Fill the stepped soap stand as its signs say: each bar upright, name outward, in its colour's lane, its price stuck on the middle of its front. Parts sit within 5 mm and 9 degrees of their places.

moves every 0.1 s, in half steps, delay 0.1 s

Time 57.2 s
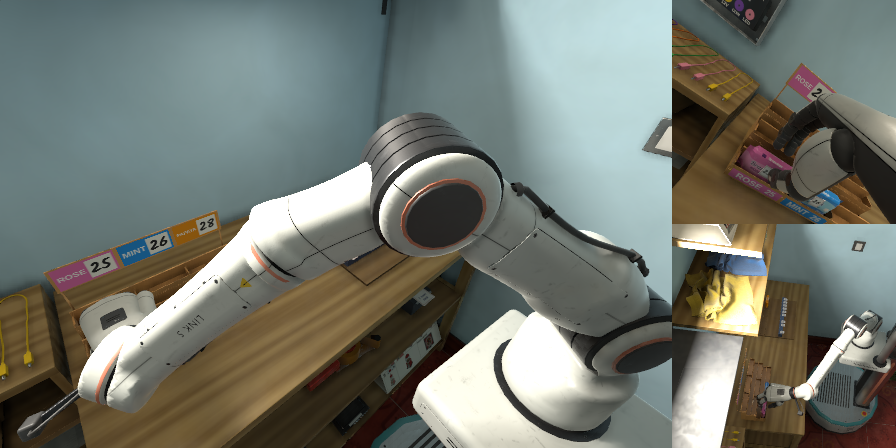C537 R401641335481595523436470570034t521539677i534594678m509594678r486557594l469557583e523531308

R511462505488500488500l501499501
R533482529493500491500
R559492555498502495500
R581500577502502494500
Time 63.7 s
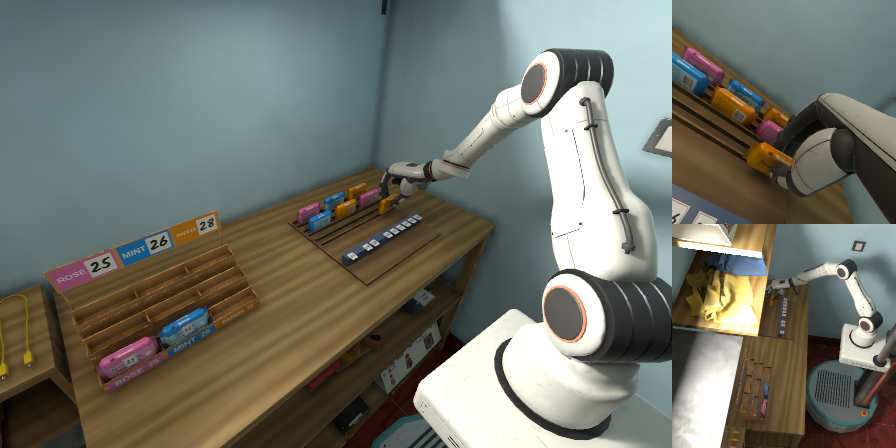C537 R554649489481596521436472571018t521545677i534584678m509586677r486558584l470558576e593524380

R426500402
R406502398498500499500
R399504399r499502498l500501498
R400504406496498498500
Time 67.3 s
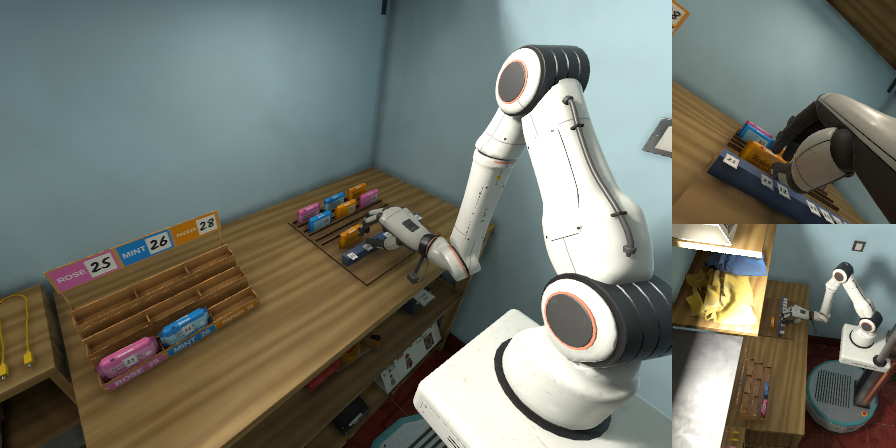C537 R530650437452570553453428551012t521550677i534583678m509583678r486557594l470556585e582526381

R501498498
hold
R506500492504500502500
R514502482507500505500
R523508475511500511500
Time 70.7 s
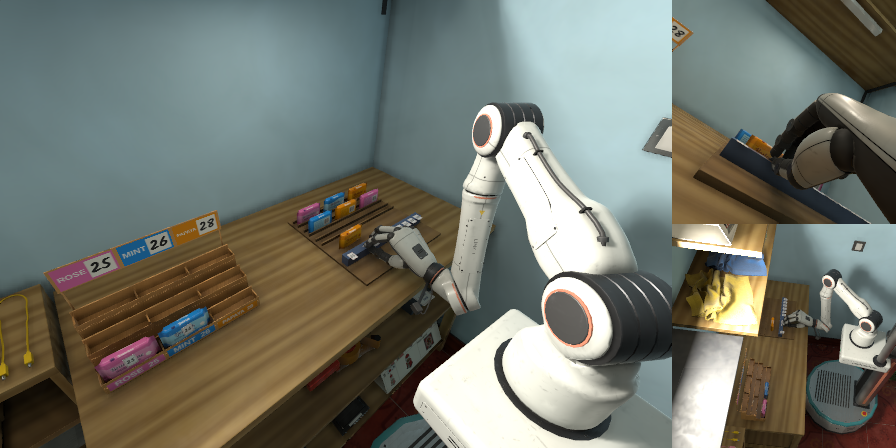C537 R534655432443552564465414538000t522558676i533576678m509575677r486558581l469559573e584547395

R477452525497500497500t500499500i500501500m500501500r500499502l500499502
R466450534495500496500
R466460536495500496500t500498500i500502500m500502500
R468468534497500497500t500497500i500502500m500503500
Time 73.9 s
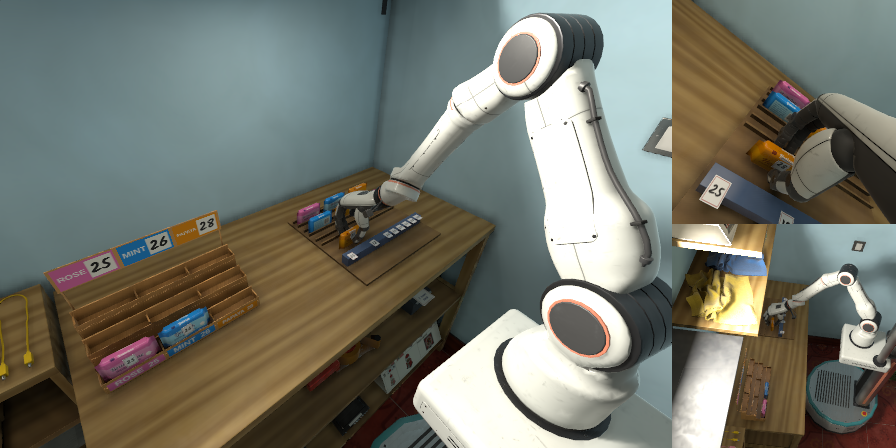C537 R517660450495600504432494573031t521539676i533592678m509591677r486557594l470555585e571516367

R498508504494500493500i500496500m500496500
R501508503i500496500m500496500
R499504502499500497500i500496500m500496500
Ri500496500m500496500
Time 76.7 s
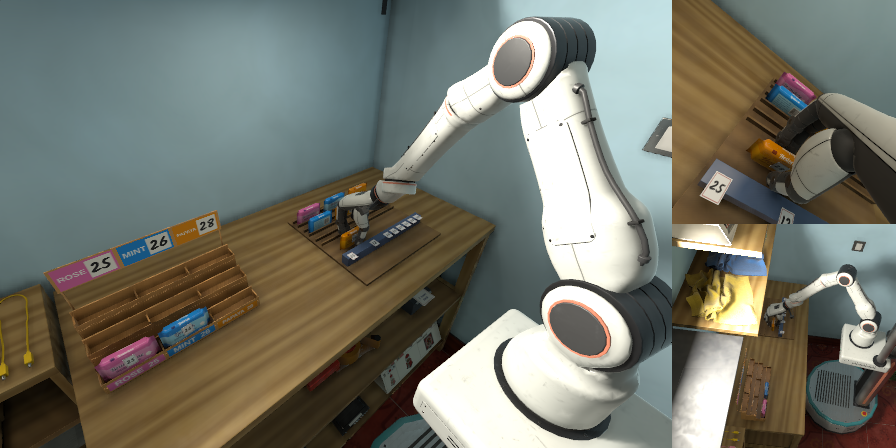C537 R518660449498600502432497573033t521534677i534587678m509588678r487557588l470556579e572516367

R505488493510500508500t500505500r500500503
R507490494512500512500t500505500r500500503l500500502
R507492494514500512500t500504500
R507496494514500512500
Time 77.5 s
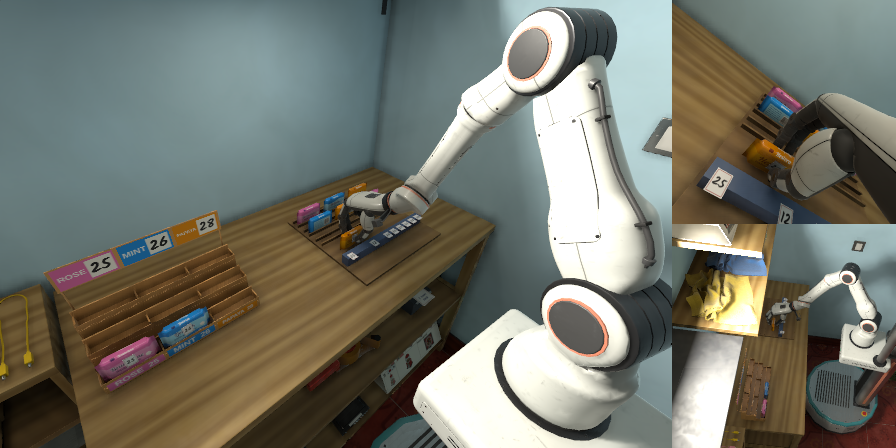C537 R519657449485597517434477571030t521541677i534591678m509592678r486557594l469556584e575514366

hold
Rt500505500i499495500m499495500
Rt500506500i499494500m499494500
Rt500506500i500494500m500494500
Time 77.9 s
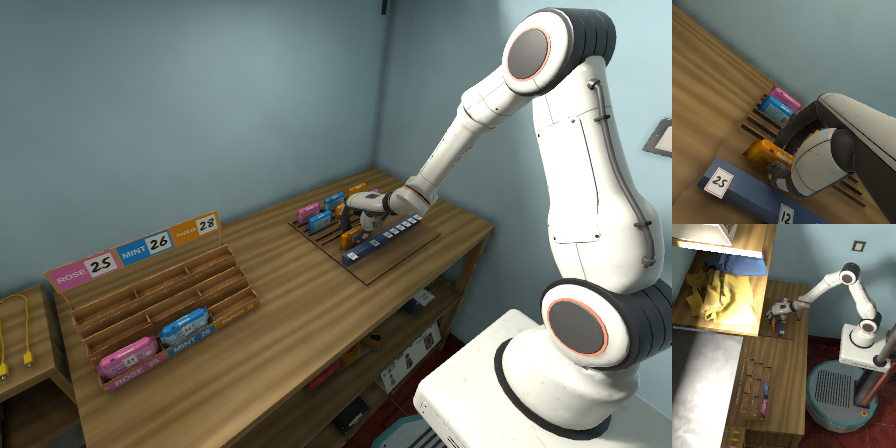C537 R519657449485597517434478571022t521544677i534588678m509588679r486557594l469556584e575514366

Rt500501500i500494500m500494500
Rt500504498i500498499m500498498
Rt501509497i499497498m500497497r500500497l501500498
Rt501514496i499497498m500497497r500500496l501501496
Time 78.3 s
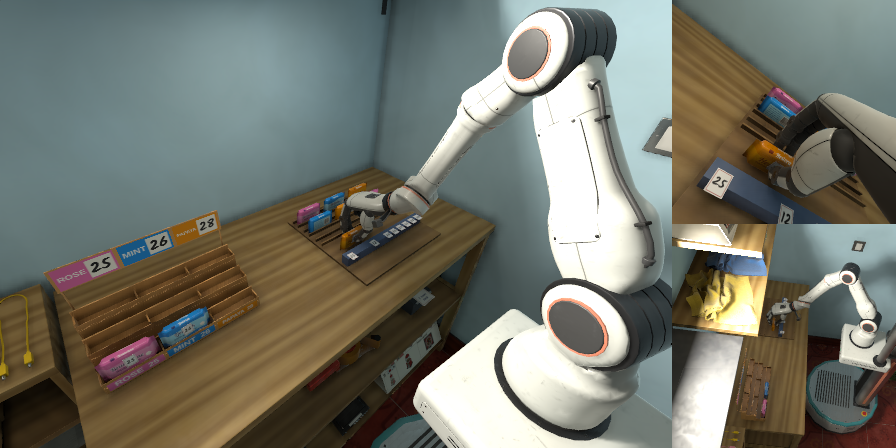C537 R519657449485597516434478571020t521545677i534585678m509586678r486557593l470556584e575514366

Rt501512497m500496499r500500496
R503492499502502501500r500500496l501501496
R504478495504502502500i499495499r500500496l501501497
R502466490505500504500r500501496l501501497
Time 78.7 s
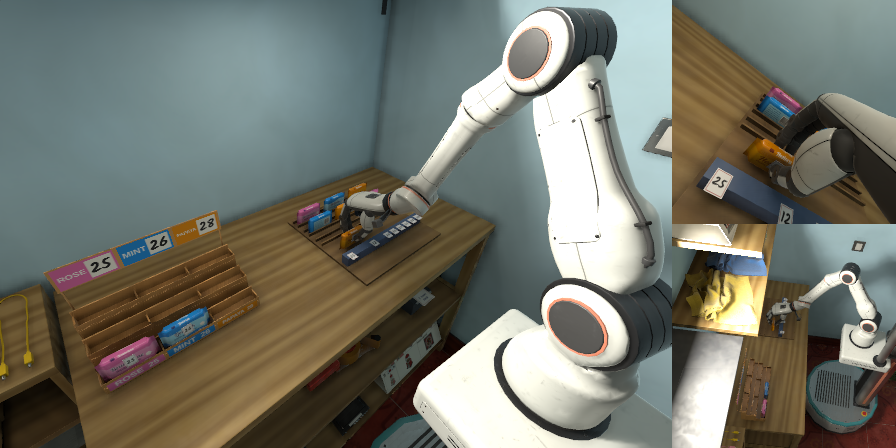C537 R519654448484597518435476572019t521546676i534586678m509586678r486557587l470557578e575513364

R490468476505502504500r500501496l500501497
R471480460
R442488437502500501500r499501496l500501497
R420490417
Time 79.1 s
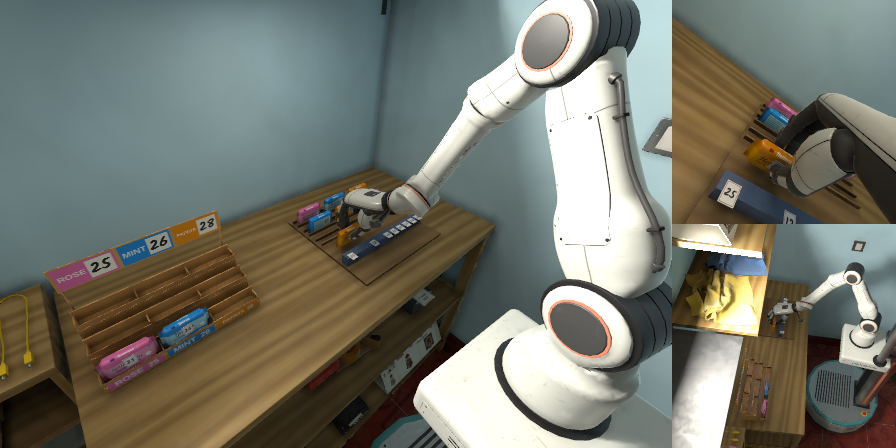C537 R512650440482596520436473572019t521546676i533586678m509586678r486558583l470558575e573509358

R411488407502498501500r500501497l500501497
R410486404r500502498
R410486404501500503500
R410486404
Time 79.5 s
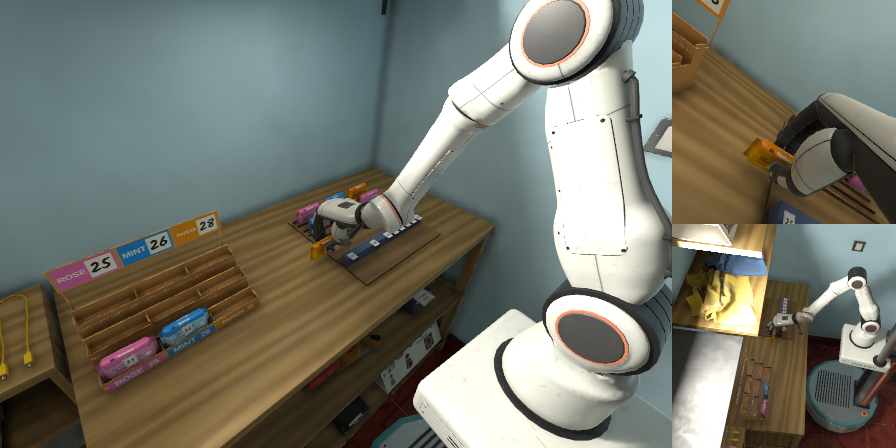C537 R493648420482596522436472571019t521546676i533586678m509586678r486560580l469559572e565506347

R410486404501498503500
R409486406
R409488408
R406490409498500504500
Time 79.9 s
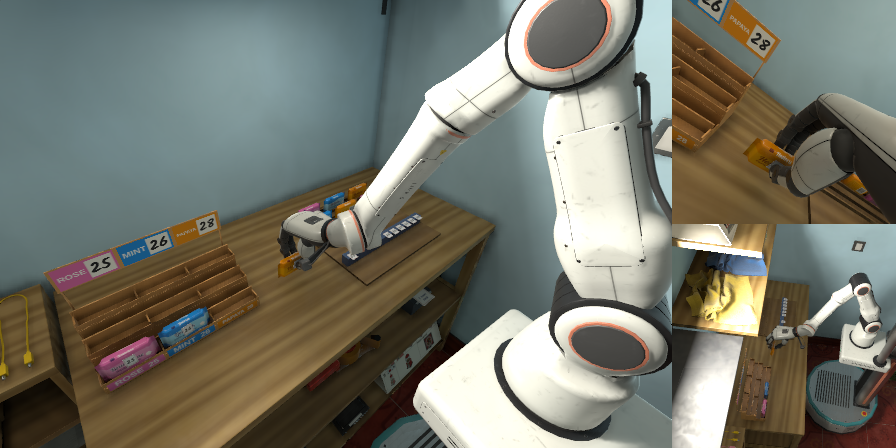C537 R473646400482596523435471570019t521546676i533586678m509586678r486560580l469559572e557506337

R403492410500500504500
R406492413
R417494424501498503500
R429496436
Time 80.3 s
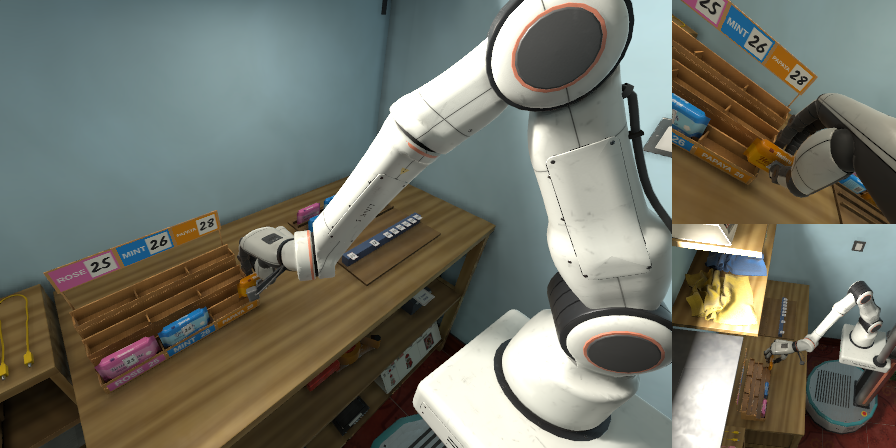C537 R450645380480595524436469570019t521546677i533586678m509586678r486560580l469559572e548509329

R448496454
R467496471
R486496488
hold
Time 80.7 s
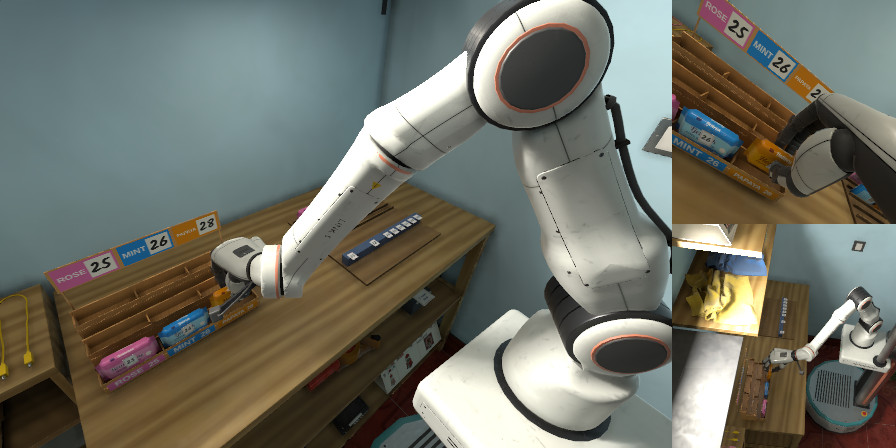C537 R443645374480595524436469570019t521546676i533586678m509586678r486560580l469559572e544512325

hold
hold
hold
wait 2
R504496502
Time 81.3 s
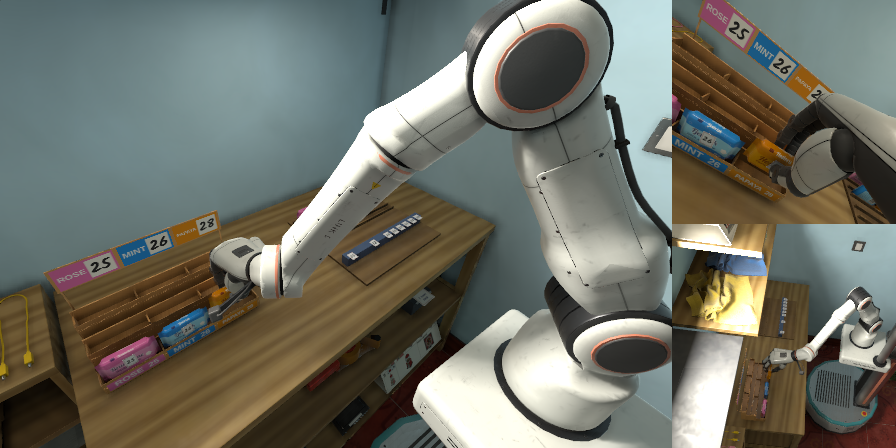C537 R443645374480595524436469570019t521546677i533586678m509586678r486560580l469559572e544512326

hold
hold
R502518501499506502500
R501536503498510504500t501508498i500496499m500497499r500501499
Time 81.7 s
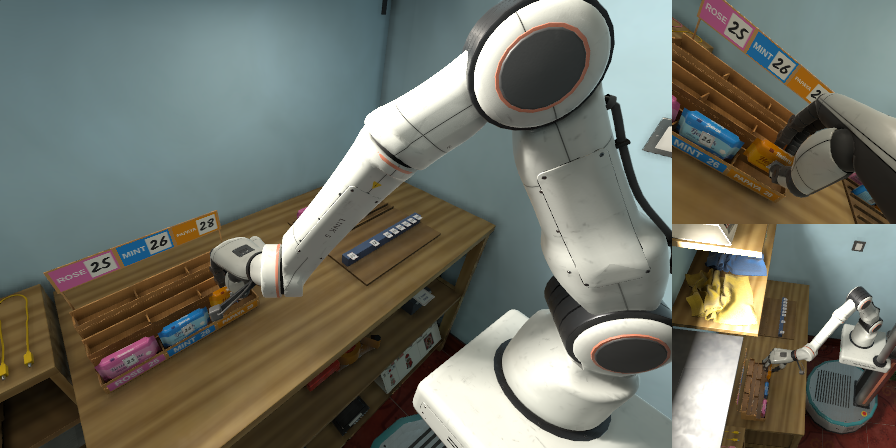C537 R444646375479595524437469571019t521546676i533586678m509586678r486560580l469559572e543512326

R500544504t500503500i500499500m500499500
R498534504t500499500i500501500m500501500r500499500
R501518503t500499500i500501500m500501500r500499500
Rt500498500i500502500m500502500
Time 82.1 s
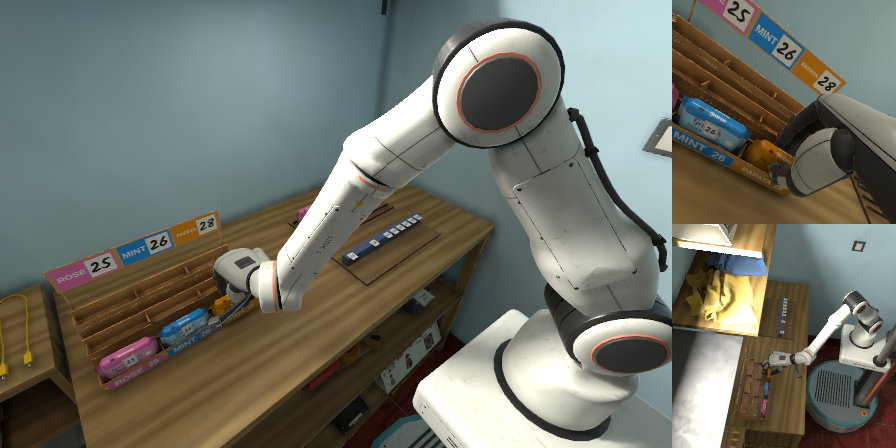C537 R443654375479595524439468573022t521545677i534587678m509588678r486560580l469559572e537517327

Rt500498500i500503500m500502500
Rt500496500i500504500m500504500
Rt500498500
hold
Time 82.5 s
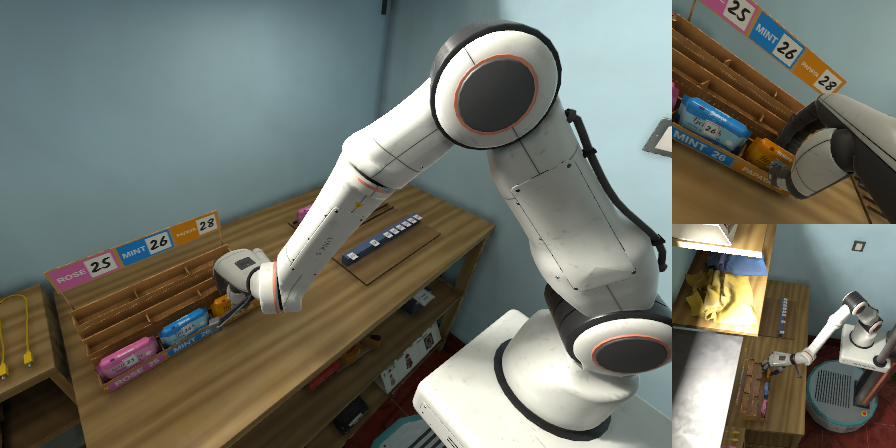C537 R443654375479595524439468573029t521541677i534591678m509591678r486560580l469559572e537517327

hold
hold
R504478495506496502500
R505456493511492505500t500499500i500502500m500501500r500500502l500499501
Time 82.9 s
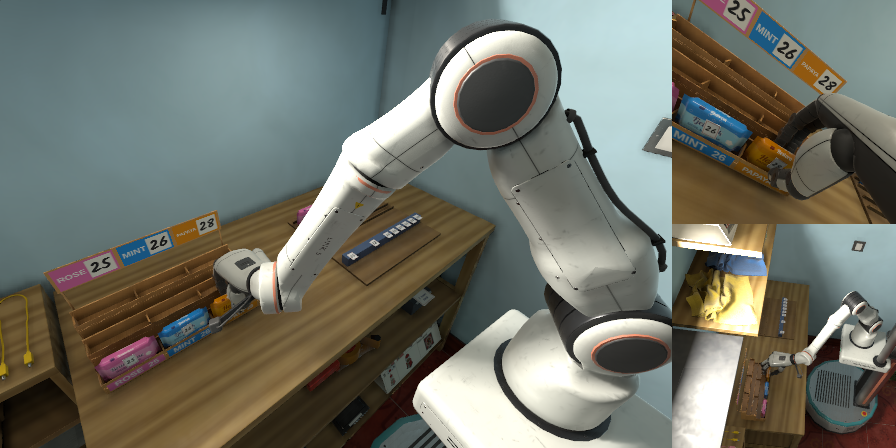C537 R443652375478594525439467572029t521541677i534591678m509592679r486560580l469559572e538516327

R506438492505494498500t500497500i500503500m500503500r500497504l500498505
R507436494494498489500r500498508
R504446495488500488500l501498508
R508464501484500491500r500500504l501500505
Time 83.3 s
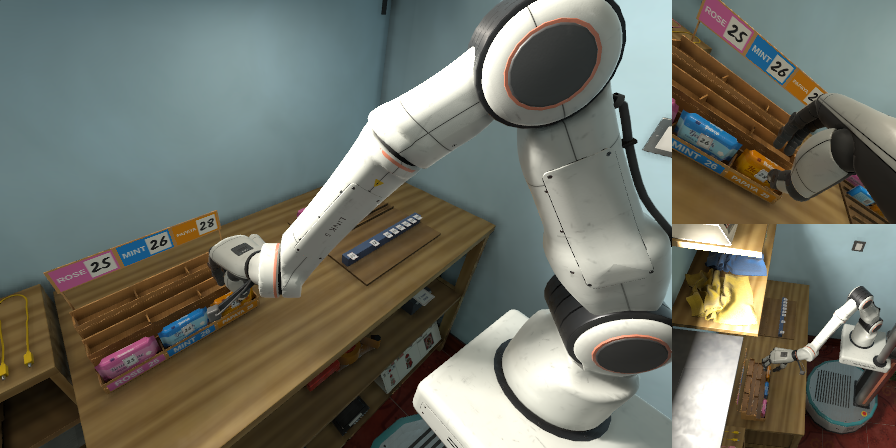C537 R444639374483596521435473571035t521539677i534594678m509595679r486557588l469556580e547509325

R521482528482502497500r500500503l500501504
R536492558480504502500r500500503l500500502
R552500589r500500503
R561502608r500500503l501499501
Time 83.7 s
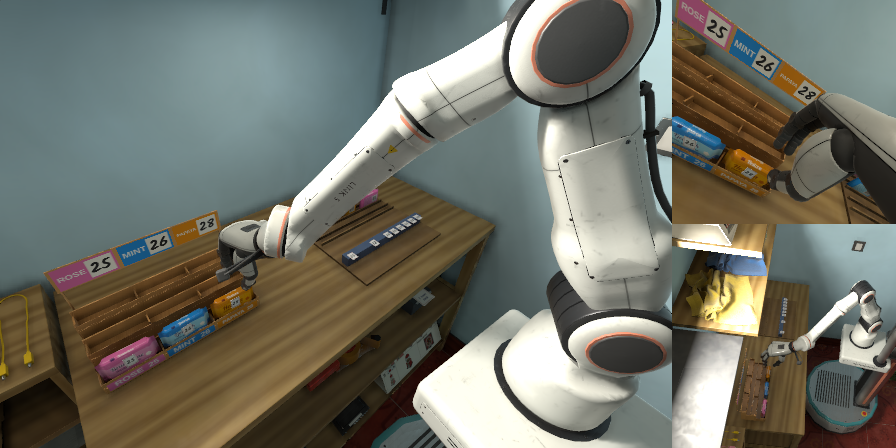C537 R452638387483598511436480574035t521538677i534594678m509595679r486557591l469557583e553507330

R566502617r499500503l501499501
R567504619504502500500l501499501
R567506619506502500500r500500501l500499501
R564506618506500500500
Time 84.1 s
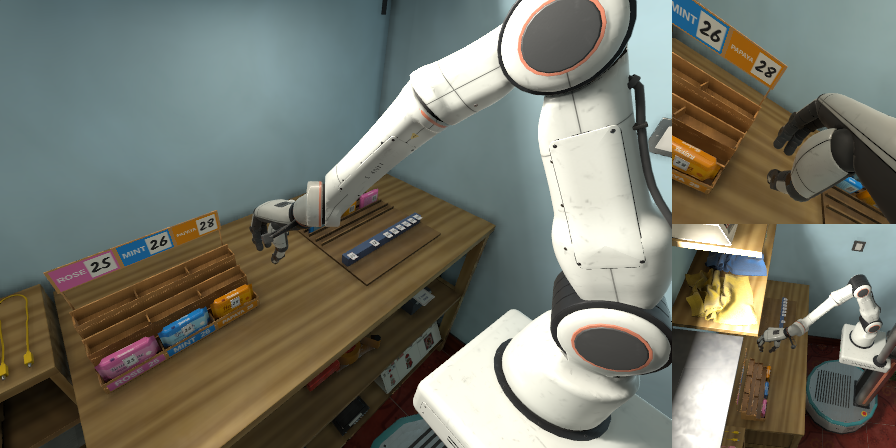C537 R466640413483598513437479574035t521538677i534594678m509595679r486557594l470555584e558507340

R561506614506500500500
R558508611
R557508606504500500500
R555508603504500500500
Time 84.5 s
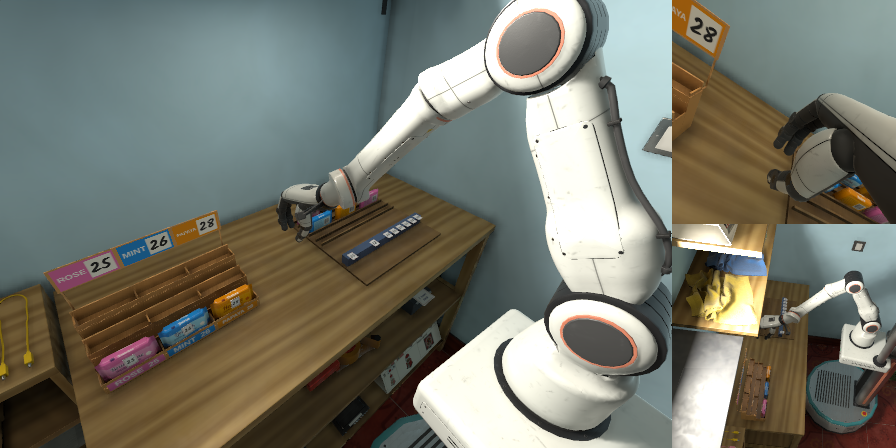C537 R477642435483597515436478574035t521538677i534594678m509595679r486557594l469555584e560511352

R549506596504500500500
R543504585
R536504574503498499500
R534504568
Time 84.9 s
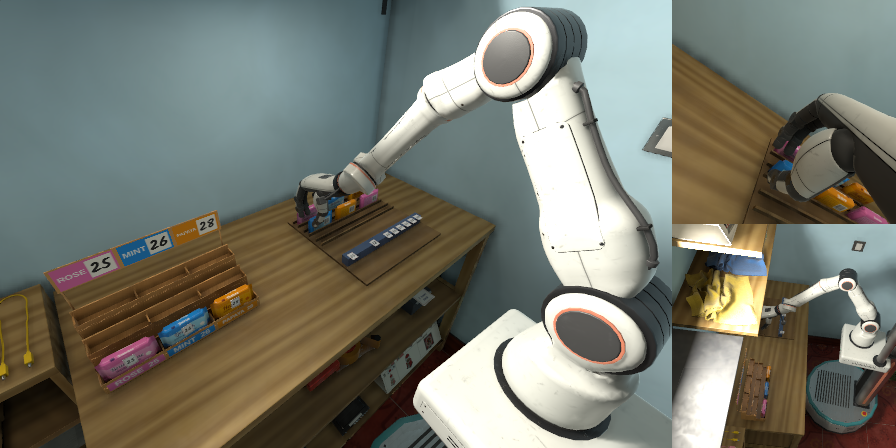C537 R486644454483597516435477573035t521538677i534594678m509595679r486557594l469555584e563515362

R532502563503500499500
R528500557503500499500
R521500543
R515500532503500499500
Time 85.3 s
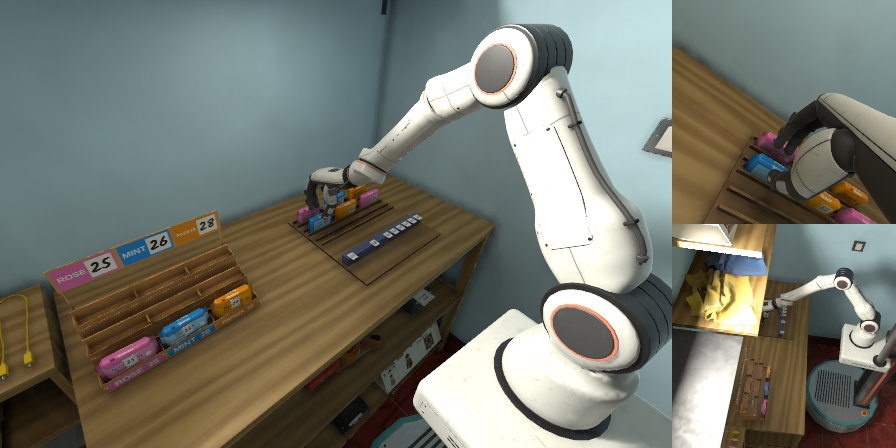C537 R492645466484597516435477572035t521538677i534594678m509595679r486557594l469555584e565520368

R508498516
R504496506501500498500
hold
hold
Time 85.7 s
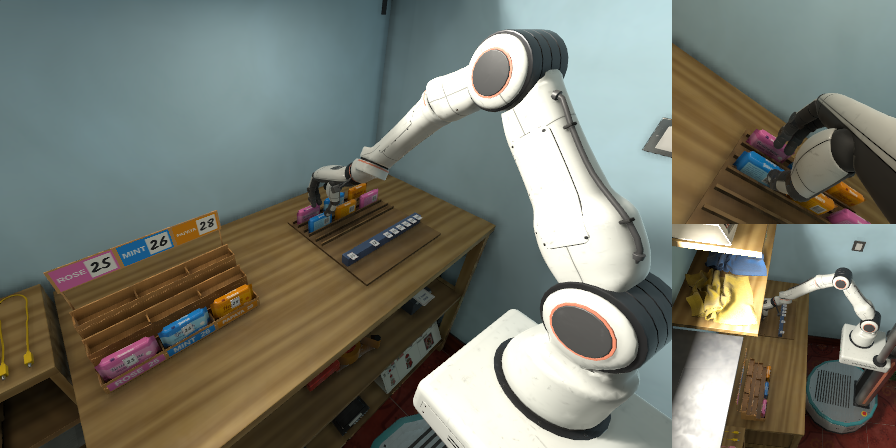C537 R493645468485598516434478572035t521538677i534594678m509595679r486557594l469555584e565520369

hold
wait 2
R499496497
hold
hold
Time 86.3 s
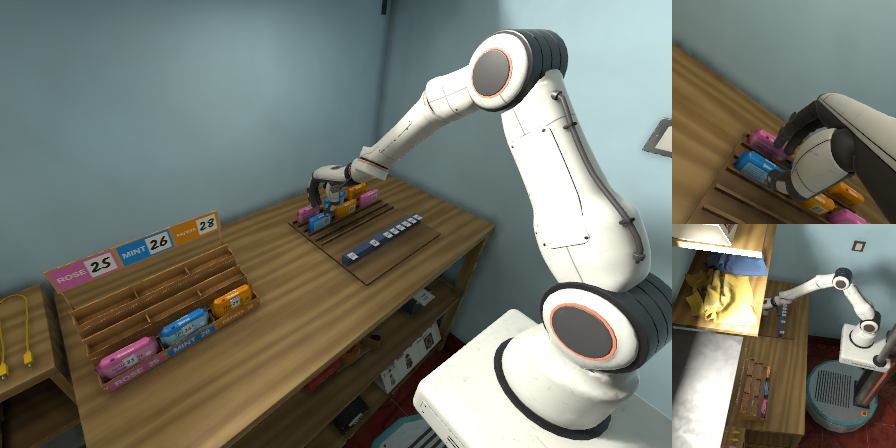C537 R492645468485598516434478572035t521538677i534594678m509595679r486557594l469555584e565520369

hold
R500502500
R500508500498500499500
R497514501495498496500
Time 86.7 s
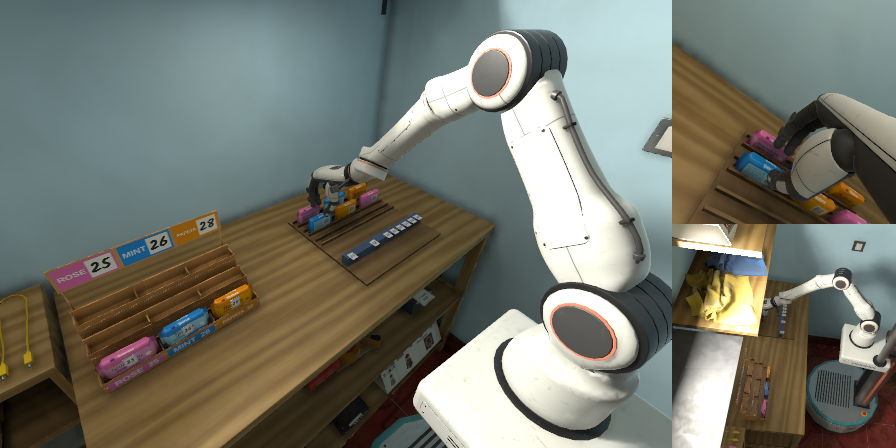C537 R492646468486598516434479572035t521538677i534594678m509595679r486557594l469555584e564521369

R498518504493498495500
R498524504495500496500
R498528504495500496500t500504500i500496500m500496500
R499530502497500497500t500506500i500493500m500494500
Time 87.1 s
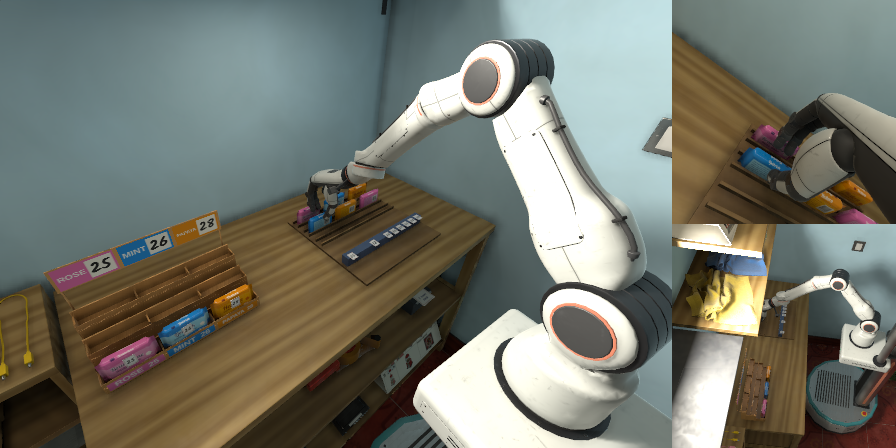C537 R492652469489599511433485573033t521539677i534593678m509594679r486557594l469555584e562525372

R499526502499500497500t500506500m500494500
R501516498t500505499i500493499m500493499
Rt500505499i500493499m500493499
R503496499500500500500t500501500i500497500m500494500
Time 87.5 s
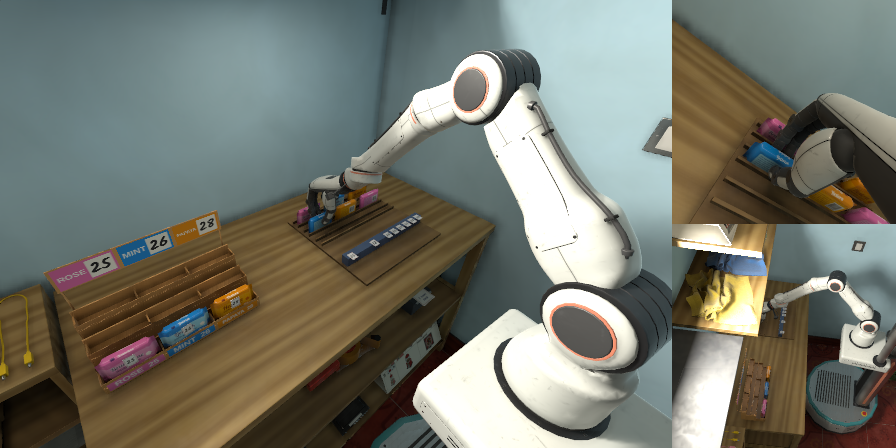C537 R491656469490599510433486573020t521545677i534585678m509586678r486557594l469555584e561527374

Rt500502499m499499499
Rt501507498i499498499m499499499r500500498l501501498
Rt501511497i499496498m499498498r500500496l501501496
Rm500497498r500500496
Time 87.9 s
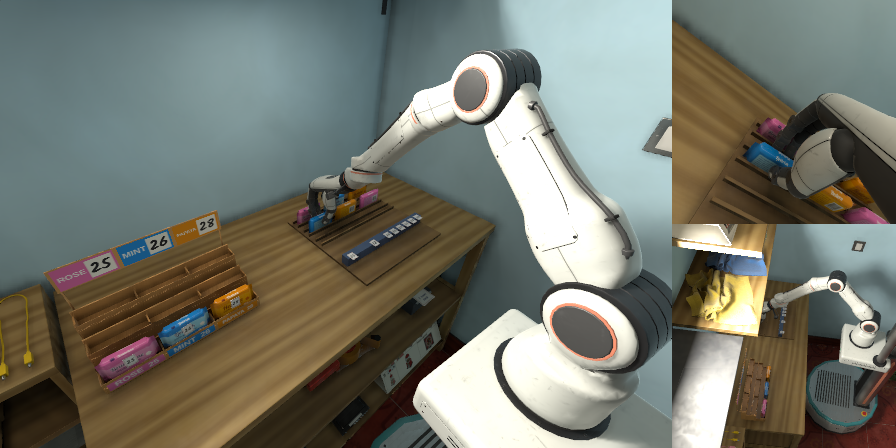C537 R492655469491599510433486573019t521545676i534585678m509585678r486557592l470556582e561527374

Rt501510497i499495498m500496498r500500496l501501496
R503486499t501510498i499495499r500500496l501501497
R503464499501502503500r500500496l501501497
R503434497503498503500r500501496l500501497
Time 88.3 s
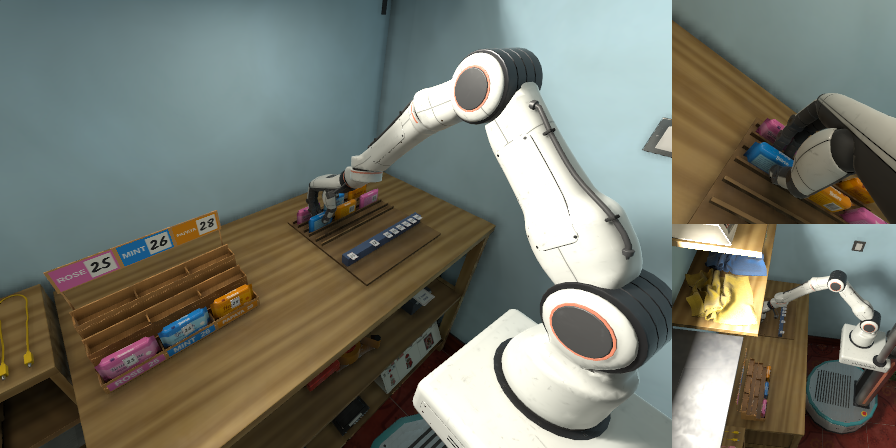C537 R492652469490599511433485573018t521546676i534585678m509585677r486557586l470557578e562525373

R507408494505490504500r499501496l500501497
R512414492502472501500
R520444493497446497500r499501497l500501497
R527474492492430492500
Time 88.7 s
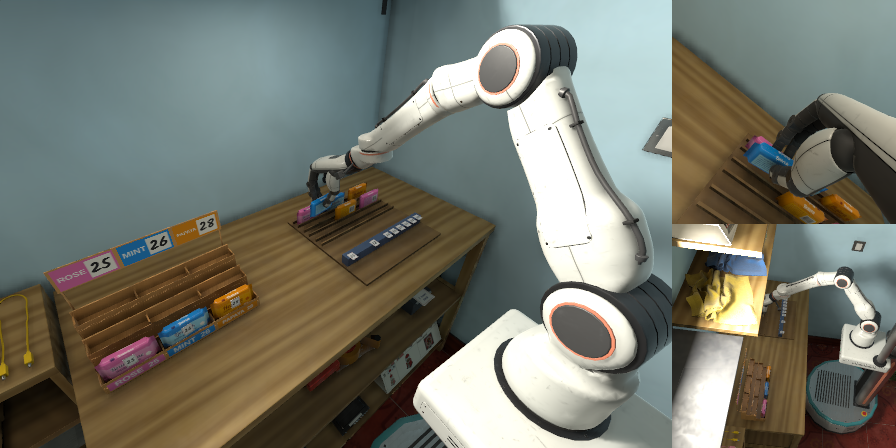C537 R493636468487599510419484556018t521546677i534585678m509585678r486558582l470559574e568519370

R532486492492424488500r500502498l500501498
R532488490494420484500
R536496487497416481500
R542502483500410480500t500510497m500496499r500502499
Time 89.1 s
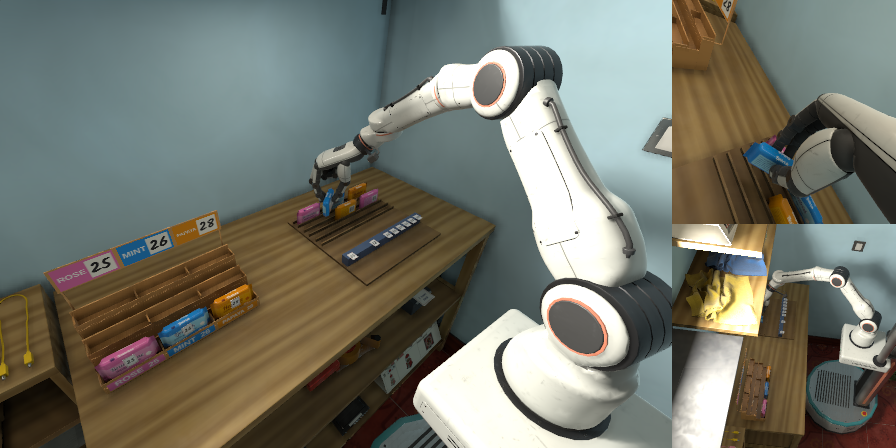C537 R501634465497600502400497493018t521546677i534585678m509585678r486560580l469560572e570529380

R546504478501408481500
R549504477504404480500
R547506476505402483500
R545508475502402484500
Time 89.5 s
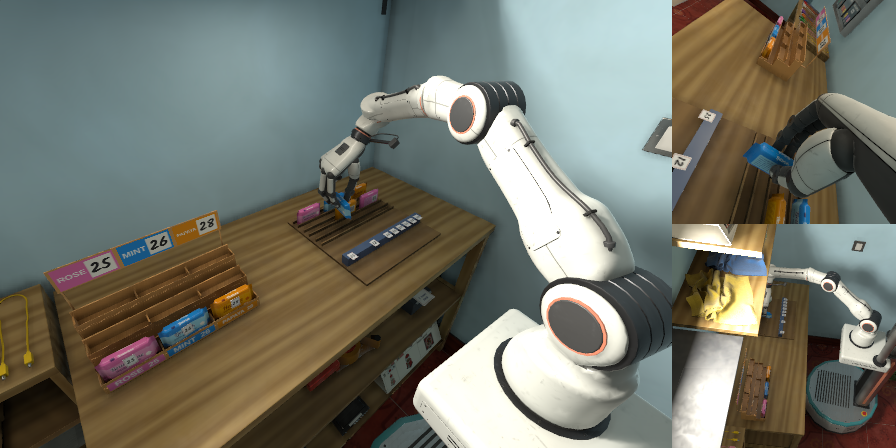C537 R511634461506599509430510429018t521546676i534585678m509586678r486561580l469560572e566543388

R546510478502402486500
R545512480500400489500
R543518479495400496500
R543524481493402506500
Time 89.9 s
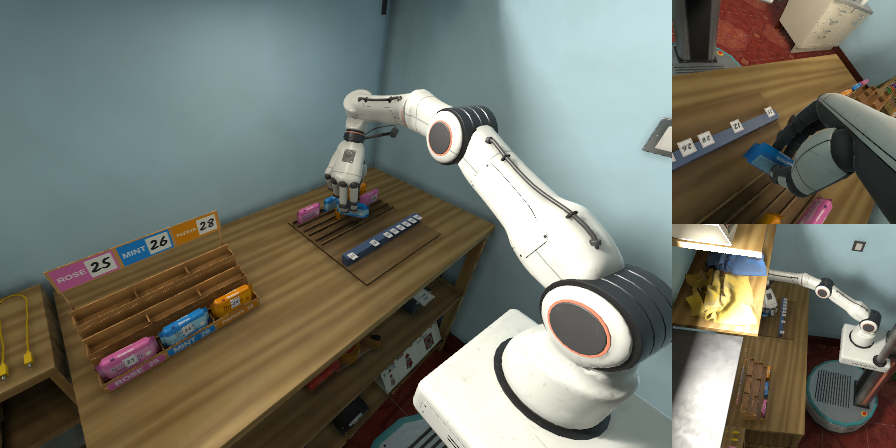C537 R520638458501599513496513401018t521546676i534585678m509586678r486561580l469560572e560553390

R537528485491404507500
R530530486494404500500
R515538489496414494500
R508548490498432490500
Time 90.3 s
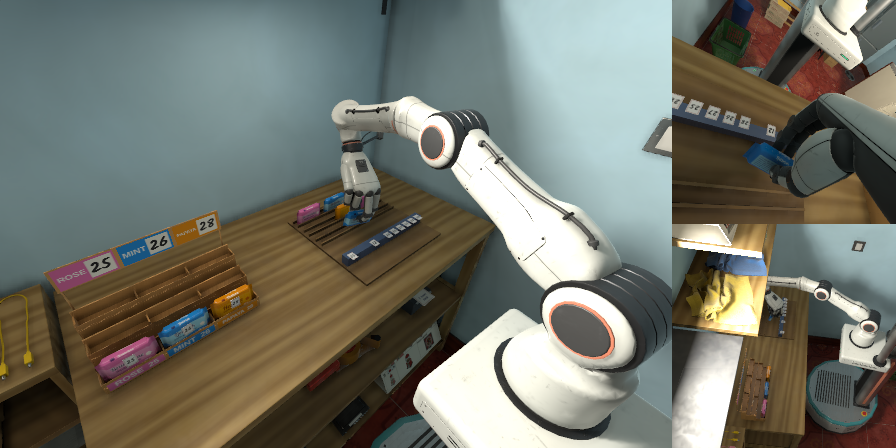C537 R525645456493600506558509419018t521546676i534585678m509586678r486561580l469560572e555553388

R505556493498458490500t501505499i499497499m500497499
R504554495t500501500i500499500m500499500
R502538496t500499500i500501500m500501500
R502516496502500501500t500499500i500502500m500502500
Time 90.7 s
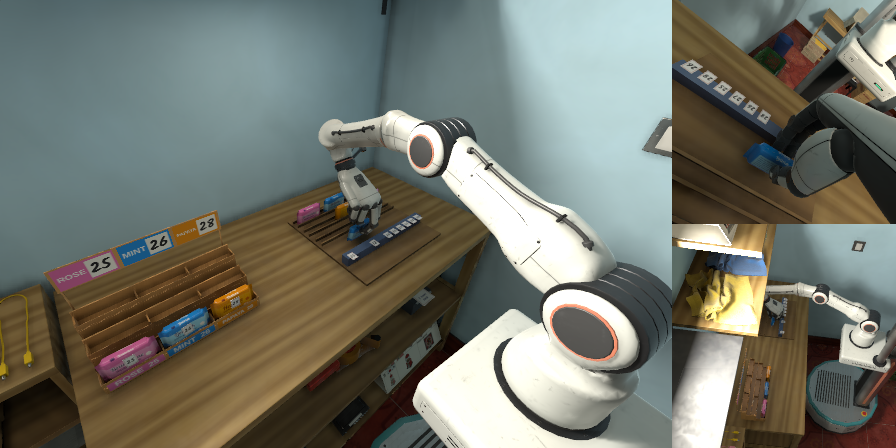C537 R525655455495600504567506426021t520544677i534586678m509587678r486561580l469560572e552558388

Rt500498500i500503500m500503500
Rt500498500i500503500m500503500
Rt500495500i500506500m500505500r500498503l500499502
Rt501496500r500499505l501497507
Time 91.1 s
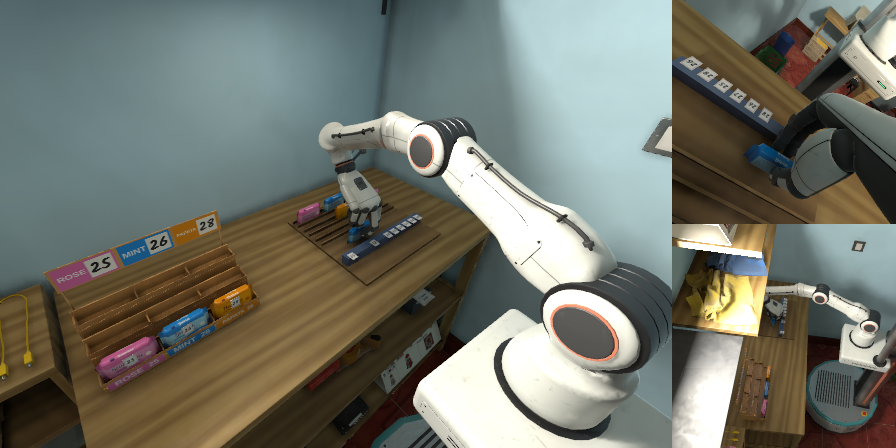C537 R525655455495600505568507427027t520542677i534590678m509590678r486560580l469559573e552557388

Rr500496507l500498505
Rr500498508l501496505
Rr500499507l501497504
R503500497l501498504
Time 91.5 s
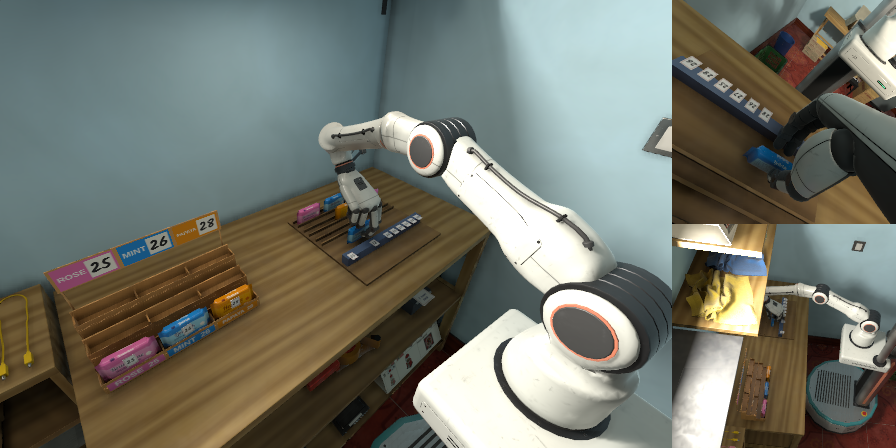C537 R525655455495600505568507427033t521539677i534593678m509593678r486557591l470554581e552557388

Rr500500503
Rl501501502
hold
Rr500500501l500501502
R501496498
R500480500500498500500
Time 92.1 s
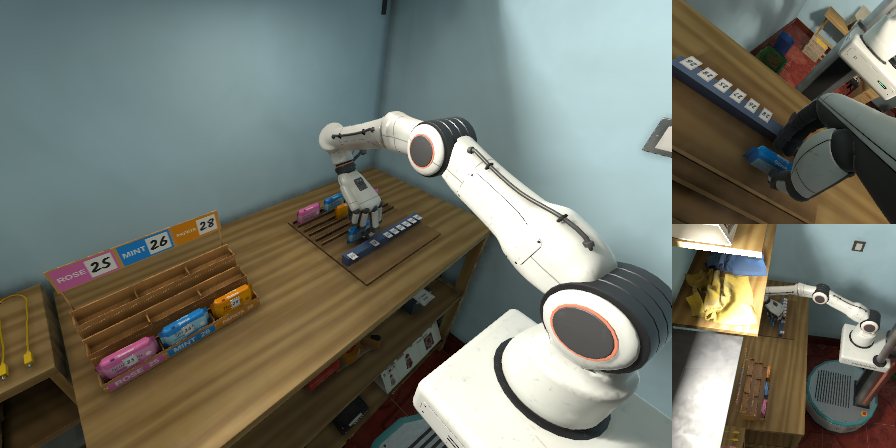C537 R526655455495600505567507427033t521539677i534593678m509593678r486557594l470555584e552556387

R501460503500500500500t500503500i500496500m500497500
R506452502500526511500t500506500i500494500m500494500
R514456502498558525500i500494500m500494500
R521470502493580532500t500505500i500494500m500494500
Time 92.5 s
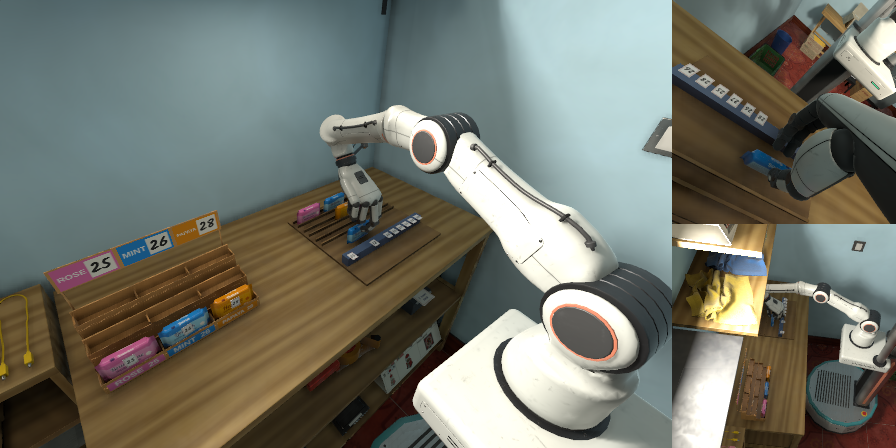C537 R526648456490599506557510419024t521543677i534589678m509589678r486557594l470555584e557551388

R521482502488590534500t500505500
R521490502482590527500t500502499i500497499m500498499
R520490504476592520500t500506498i499496498m500496498r500500497l501500498
R521494502472592516500t500501500i500500499m500499500r499500500l501500500
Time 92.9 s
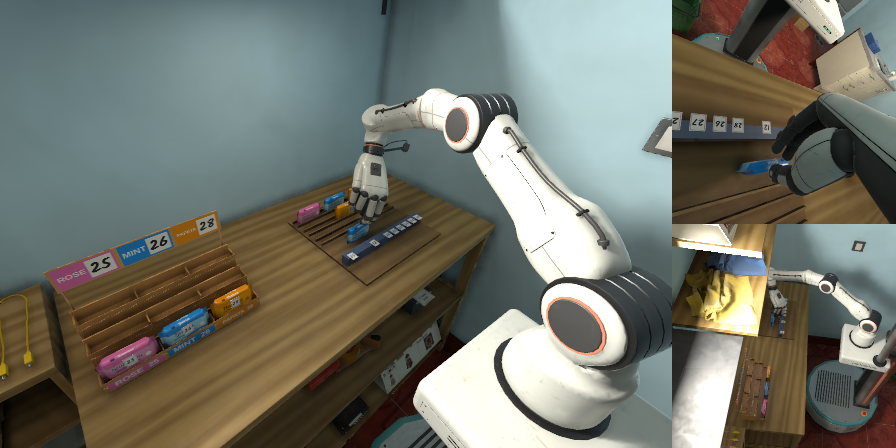C537 R529644457476597509493508401014t521548676i534583678m509584678r486557594l470555584e572544391

R524496504466592514500i500501501l500500501
R527498503463588521500t500499501m500502501
R530500502464584528500
R531502498470584535500
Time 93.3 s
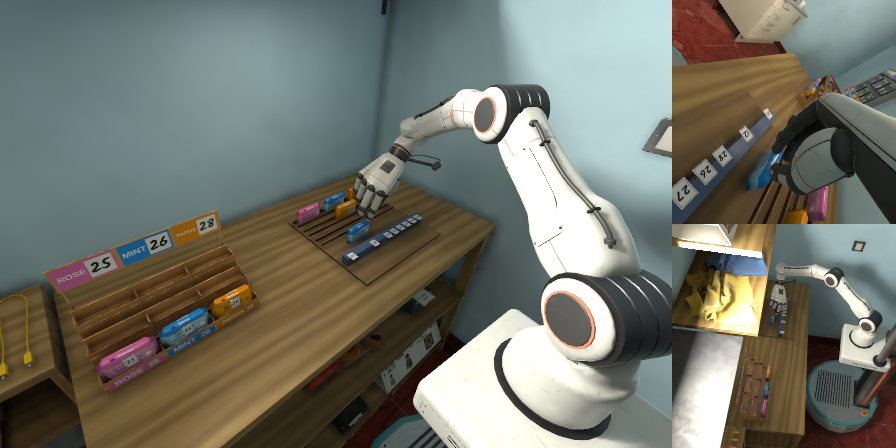C537 R533643457468595503433480428013t521549677i534584678m509584678r485557594l469555585e586539391

R528502496481582540500
R527502492490580535500
R525504491495578528500
R528506490496578526500
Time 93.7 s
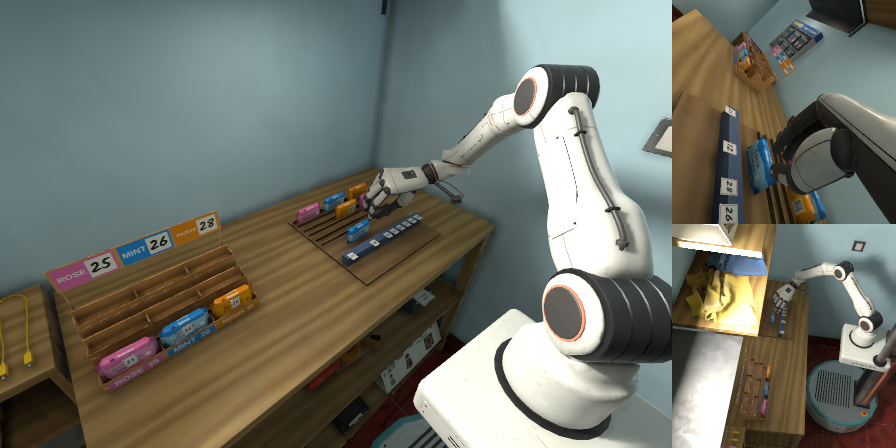C537 R538643458450585517414453481013t521549677i533583678m509584678r485557594l469555585e597528384

R536512491490576528500
R542516494488572530500
R550524495487568531500
R552530496491562531500
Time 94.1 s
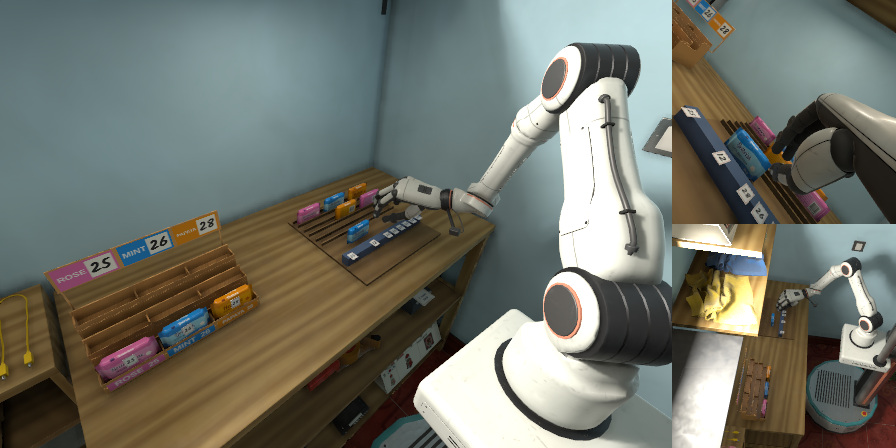C537 R546645458449576539429436531013t521549677i533583678m509584678r485557594l469555585e601525380

R545528497497548523500
R531522498501530513500
R516512498501514507500
R505504498501506503500
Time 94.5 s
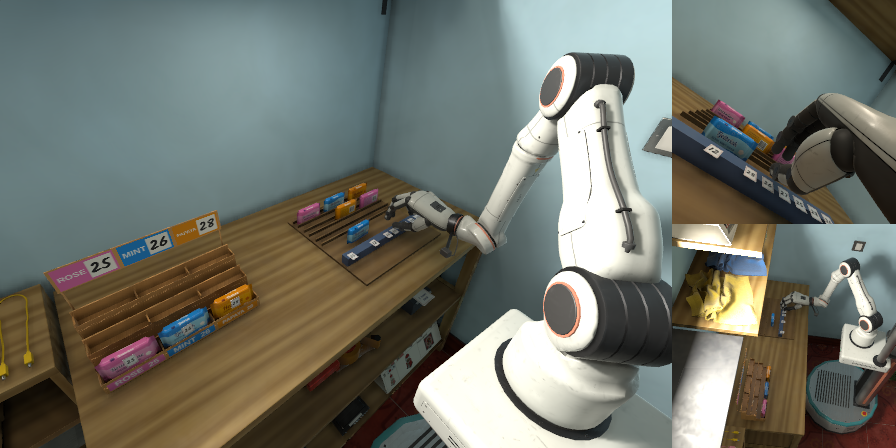C537 R554650459452570553453428551013t521549677i533583678m509584678r485557594l469555585e602529384

hold
hold
hold
hold
R498498499
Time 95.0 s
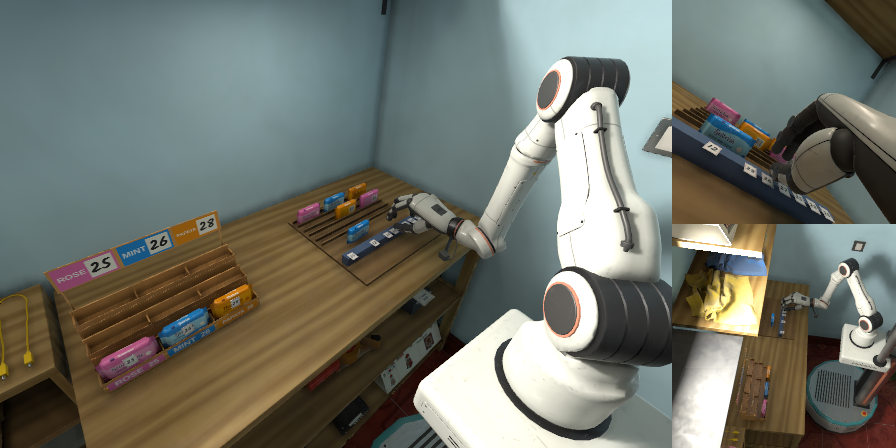C537 R555650459452569554454428551013t521549677i533583678m509584678r485557594l469555585e602529384

R496498498
hold
hold
hold
R512500488505500504500
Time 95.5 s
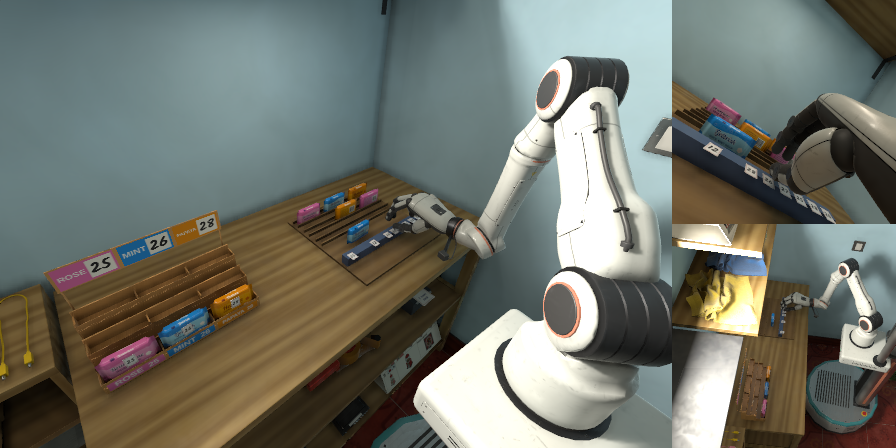C537 R554650459452569554454428551013t521549677i533583678m509584678r485557594l469555585e602529384

R521504476510500508500
R528516468516500513500
R528526468521498517500
R521532476518498518500
